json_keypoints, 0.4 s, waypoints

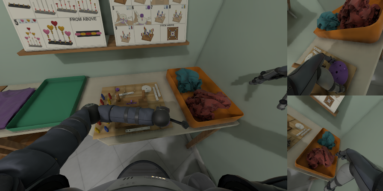R 361 -440 318, 0 0 -100, 100 0 0, 96, tips 15 -12 123, 21 106 124, 4 106 125, -13 107 122, -28 104 102. L 408 -122 23, 0 0 -100, -93 36 0, 82, tips 15 1 125, 24 -98 127, 6 -93 125, -10 -40 65, -21 -39 59. Base. Head 0 49. Camera 128 0 570, 66 0 -75, 0 -100 0
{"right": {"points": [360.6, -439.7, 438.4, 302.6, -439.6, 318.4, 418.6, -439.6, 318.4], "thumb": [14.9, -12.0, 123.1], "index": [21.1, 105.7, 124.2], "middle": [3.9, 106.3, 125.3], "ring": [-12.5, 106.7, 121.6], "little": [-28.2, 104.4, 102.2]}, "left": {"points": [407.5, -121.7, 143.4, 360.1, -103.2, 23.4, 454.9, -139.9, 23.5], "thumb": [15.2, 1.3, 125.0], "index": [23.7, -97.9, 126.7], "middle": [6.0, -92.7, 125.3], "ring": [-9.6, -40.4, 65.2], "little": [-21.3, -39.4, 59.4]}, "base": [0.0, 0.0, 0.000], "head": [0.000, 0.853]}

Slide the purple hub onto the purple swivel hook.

{"right": {"points": [360.7, -439.5, 438.5, 302.7, -439.5, 318.5, 418.7, -439.4, 318.5]}, "left": {"points": [407.6, -121.8, 162.6, 369.1, -106.7, 42.6, 446.3, -136.6, 42.6], "thumb": [16.2, -22.6, 125.0], "index": [22.7, -90.9, 127.7], "middle": [5.9, -78.6, 124.2], "ring": [-9.6, -40.4, 60.9], "little": [-20.2, -40.4, 54.6]}, "base": [-0.1, 0.0, 0.000]}
